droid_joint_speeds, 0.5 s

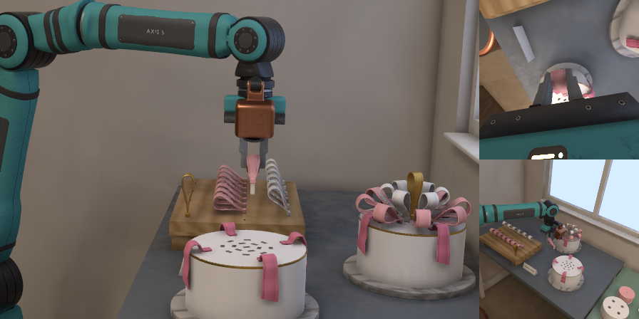R joints 46 9 83 -1 87 64, 539 -500 223, -1 -2 -100, 94 -34 0, 23. Base. Camera 38 -1865 521, 32 93 -20, 95 -32 3

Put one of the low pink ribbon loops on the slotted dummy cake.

[0.18, 0.36, -0.50, 0.03, 0.17, 1.55, 0.81, 0.000, 0.000, 0.000]
